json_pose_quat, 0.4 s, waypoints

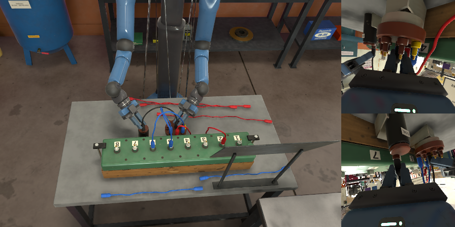R 622 -19 967, 37 69 -62, -86 50 4, 18. L 555 154 943, 80 -43 -42, 49 87 3, 18. Base. Camera 1343 201 2038, -61 -7 -79, -17 98 5
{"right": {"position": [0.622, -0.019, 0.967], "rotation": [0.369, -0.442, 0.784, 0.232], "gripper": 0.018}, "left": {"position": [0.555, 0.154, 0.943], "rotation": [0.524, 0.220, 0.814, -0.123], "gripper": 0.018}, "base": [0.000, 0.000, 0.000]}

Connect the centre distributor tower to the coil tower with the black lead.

{"right": {"position": [0.624, -0.022, 0.939], "rotation": [0.346, -0.445, 0.794, 0.227], "gripper": 0.000}, "left": {"position": [0.555, 0.156, 0.915], "rotation": [0.503, 0.223, 0.826, -0.120], "gripper": 0.000}}
